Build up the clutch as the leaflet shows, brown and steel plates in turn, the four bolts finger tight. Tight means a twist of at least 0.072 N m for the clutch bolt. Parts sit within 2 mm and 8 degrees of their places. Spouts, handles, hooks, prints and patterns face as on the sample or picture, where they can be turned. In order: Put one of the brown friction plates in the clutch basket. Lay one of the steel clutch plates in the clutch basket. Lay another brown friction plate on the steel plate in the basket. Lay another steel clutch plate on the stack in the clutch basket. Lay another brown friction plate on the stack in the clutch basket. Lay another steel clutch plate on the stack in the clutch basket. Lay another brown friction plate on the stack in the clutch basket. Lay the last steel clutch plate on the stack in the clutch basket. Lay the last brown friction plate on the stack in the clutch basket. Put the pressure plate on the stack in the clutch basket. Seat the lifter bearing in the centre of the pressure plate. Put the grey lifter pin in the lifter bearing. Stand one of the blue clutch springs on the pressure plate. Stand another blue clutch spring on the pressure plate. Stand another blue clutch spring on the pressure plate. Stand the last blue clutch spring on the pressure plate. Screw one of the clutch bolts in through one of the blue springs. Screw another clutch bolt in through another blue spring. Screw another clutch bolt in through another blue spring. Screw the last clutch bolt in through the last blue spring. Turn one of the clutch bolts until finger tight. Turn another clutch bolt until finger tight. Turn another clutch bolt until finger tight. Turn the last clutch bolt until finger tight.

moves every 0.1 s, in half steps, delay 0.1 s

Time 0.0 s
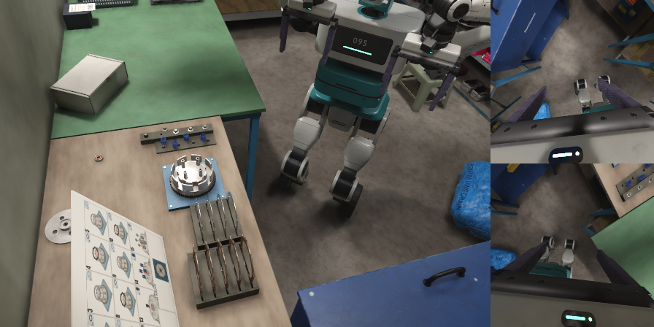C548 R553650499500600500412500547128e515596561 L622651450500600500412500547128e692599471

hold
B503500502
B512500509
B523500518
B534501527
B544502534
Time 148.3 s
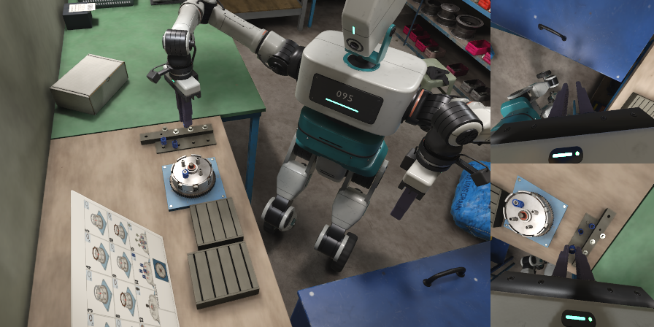C548 R465685455500600501444499583017e472628531 L597666365500600500433500426020e669612380

R533500399498526500500e508442407
R533502399498526498500
R534502401496524499500
R530502405496524501500
R528502414498522500500e514488418
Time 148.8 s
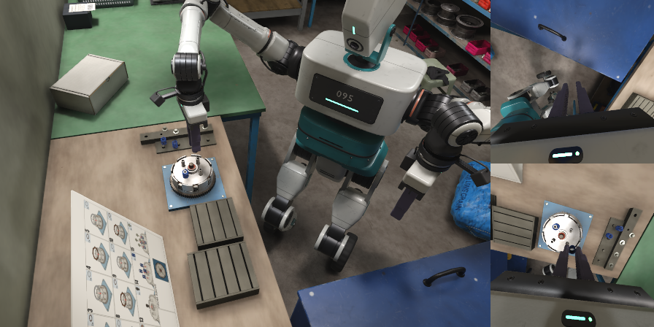C548 R475685427500600501464499593017e476612504 L597666365500600500433500426020e669612380

R518506440498516500500e505506444
R509512470498508500500e498512474
R500510490e495510493
R498506498
R500504500
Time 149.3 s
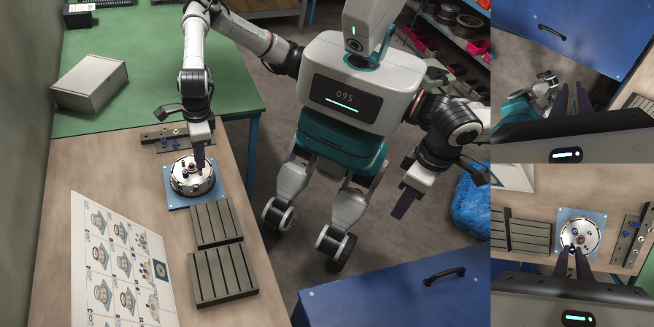C548 R478687416500600500474500596017e477611491 L597666365500600500433500426020e669612380

hold
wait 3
R500502500
R500506500
R500516500
R500522500
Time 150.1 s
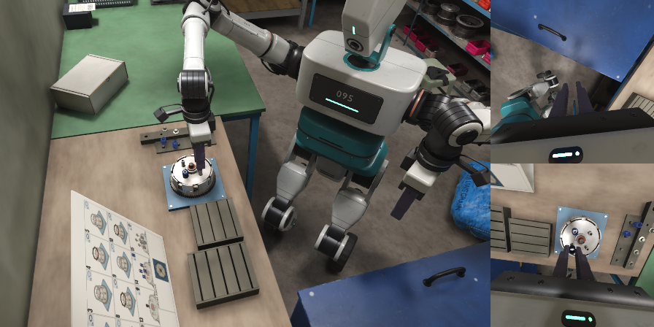C548 R478688416500600500474500596017e477612491 L597666365500600500433500426020e669612380

R500526502
R500524502
R500518500
R500510500500500500510
R500504500500500500508
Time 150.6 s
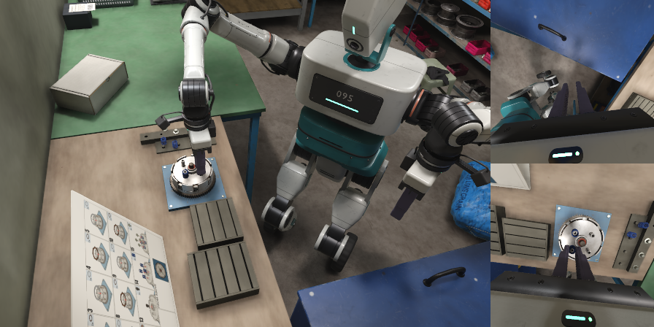C548 R478694416500600500474500596017e476614490 L597666365500600500433500426020e669612380

hold
hold
hold
hold
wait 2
R500490500
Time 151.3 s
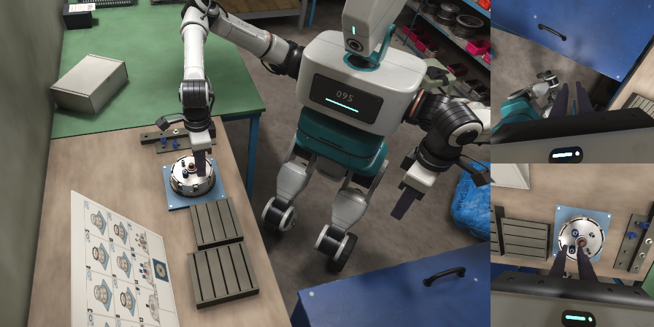C548 R478694416500600500474500596025e476614490 L597666365500600500433500426020e669612380

R498482502
R492476512
R480474528500500500503
R467484554
R454494577
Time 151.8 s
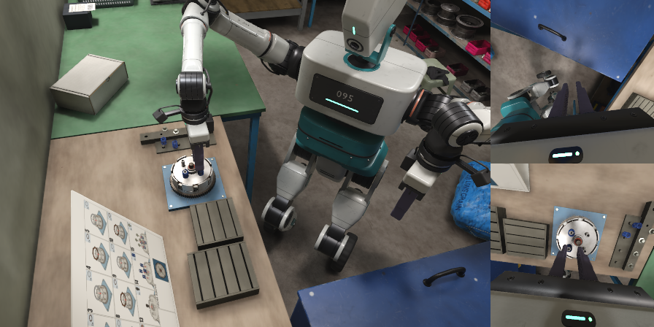C548 R476689419500600500474500596025e476613494 L597666365500600500433500426020e669612380

R446500586
R444502589
R444502589e486546584
R446508588
R451528581
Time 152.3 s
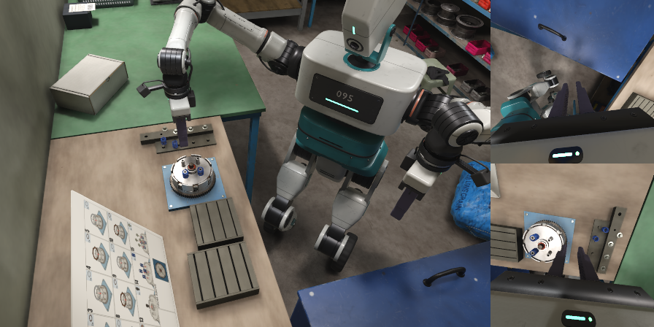C548 R462689442500600499473501596028e472621517 L597666365500600500433500426020e669612380

R459550568
R473556543
R487550518
R497530505
R498512502
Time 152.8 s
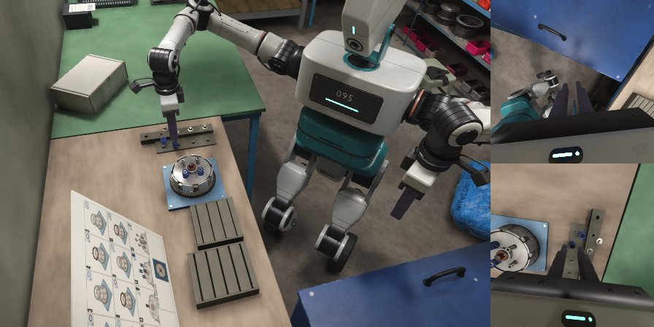C548 R453700457500600500473501596028e470634531 L597666365500600500433500426020e669612380

hold
hold
R500500498
hold
hold
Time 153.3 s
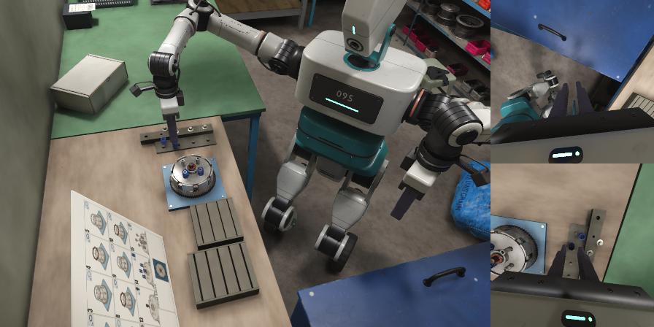C548 R453702457500600500474500596028e470635531 L597666365500600500433500426020e669612380

hold
R502506500
R502512500
R502524500
R502530500
R500526500
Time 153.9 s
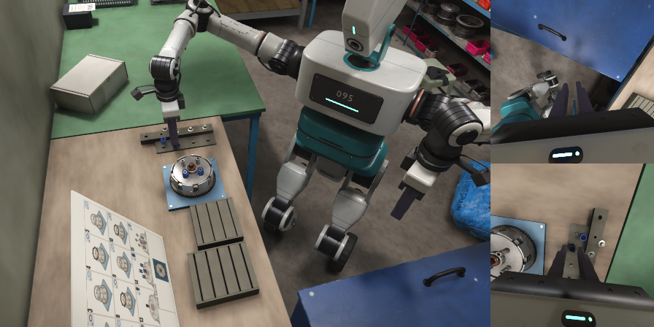C548 R453706457500600500473500596028e470635530 L597666365500600500433500426020e669612380

R500516500
R500508500
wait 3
R500500500500500500472
hold
hold
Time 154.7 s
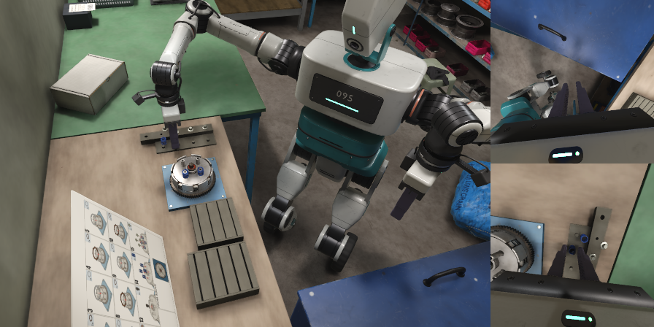C548 R453709457500600500473500596028e470636530 L597666365500600500433500426020e669612380

hold
hold
hold
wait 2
R500488500
R500474500
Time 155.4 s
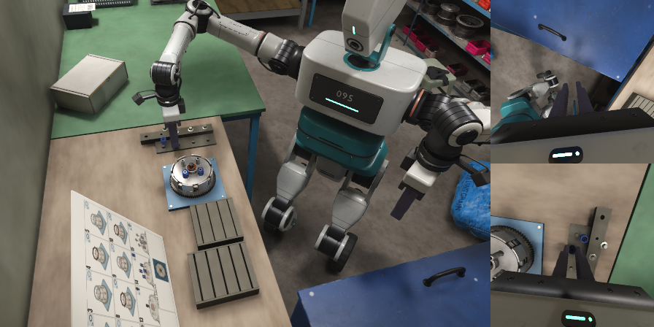C548 R453709457500600500473500596017e470636530 L597666365500600500433500426020e669612380

R500444498
R501418496
R509412480e504462477
R515420459
R523448433
